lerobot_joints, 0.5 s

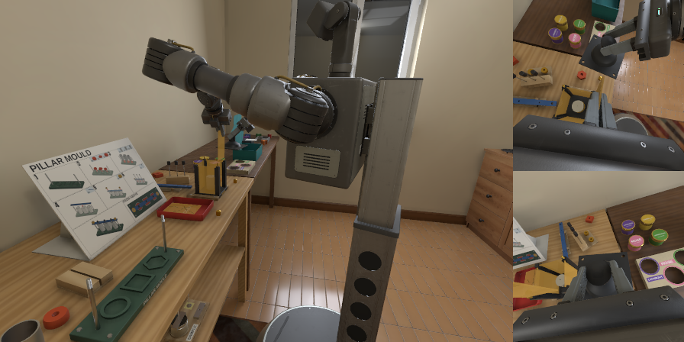R joints 107 48 -105 125 -56 -32 -36, 590 -234 1044, 70 21 -68, 28 -96 -1, 41. L joints 108 11 -99 98 -46 5 -68, 544 -88 1079, 19 -58 -79, -95 -31 0, 2. Torso joints 721. Base. Camera -134 827 1267, 46 -84 -30, -87 -49 2
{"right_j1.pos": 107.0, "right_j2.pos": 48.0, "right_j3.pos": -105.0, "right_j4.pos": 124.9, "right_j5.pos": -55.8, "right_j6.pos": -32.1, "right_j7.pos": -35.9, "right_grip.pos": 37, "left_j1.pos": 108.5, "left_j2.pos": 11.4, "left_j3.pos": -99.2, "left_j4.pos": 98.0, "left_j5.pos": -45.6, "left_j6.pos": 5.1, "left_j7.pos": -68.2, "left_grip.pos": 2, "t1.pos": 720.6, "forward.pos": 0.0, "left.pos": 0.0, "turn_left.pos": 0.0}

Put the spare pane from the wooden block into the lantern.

{"right_j1.pos": 107.1, "right_j2.pos": 48.0, "right_j3.pos": -105.0, "right_j4.pos": 125.0, "right_j5.pos": -55.9, "right_j6.pos": -32.1, "right_j7.pos": -35.8, "right_grip.pos": 1, "left_j1.pos": 106.3, "left_j2.pos": 11.1, "left_j3.pos": -100.2, "left_j4.pos": 98.0, "left_j5.pos": -44.7, "left_j6.pos": 2.7, "left_j7.pos": -68.9, "left_grip.pos": 0, "t1.pos": 720.6, "forward.pos": -0.1, "left.pos": 0.0, "turn_left.pos": 0.0}
